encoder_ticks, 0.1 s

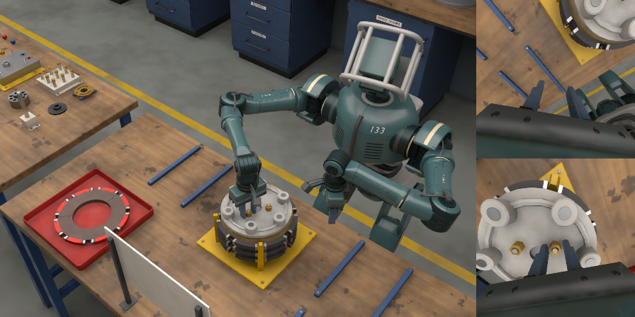R joints 100 33 -95 87 -81 91 161, 510 -150 179, 0 0 -100, 95 -30 0, 29. L joints 100 30 -79 107 -78 102 -151, 397 85 241, 1 1 -100, -77 -64 -1, 44. Torso joints 357. Base. Camera 1388 624 1490, -54 -50 -68, -66 75 -3
3189,2422,966,3037,1122,3083,3884,29,3182,2390,1144,3271,1165,3213,331,44,357,0,0,2048

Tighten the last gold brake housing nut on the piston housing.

3192,2422,967,3037,1125,3086,3886,35,3181,2390,1144,3271,1165,3213,331,44,357,0,0,2048
